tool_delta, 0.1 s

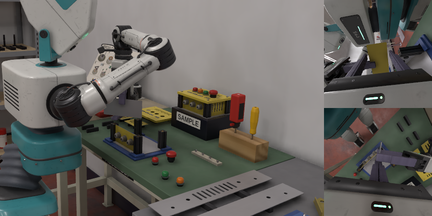R -140 416 1547, -1 100 0, 24 0 97, 1. L -170 443 1557, -24 0 -97, 0 100 0, 84. Base. Camera 598, 1 27 96, 100 -3 0

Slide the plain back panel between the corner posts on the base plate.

R497494503500500510499 L500502476498501502500 B500500500
